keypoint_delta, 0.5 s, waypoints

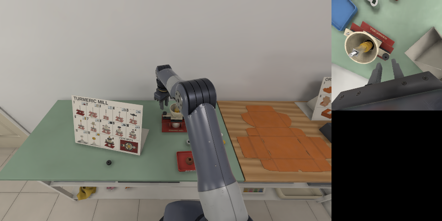R -9 590 617, 0 100 1, -66 1 -75, 30. Base. Camera 781, 0 71 70, 100 0 0

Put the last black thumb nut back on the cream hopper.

R441480401459500510537500486 B500501500
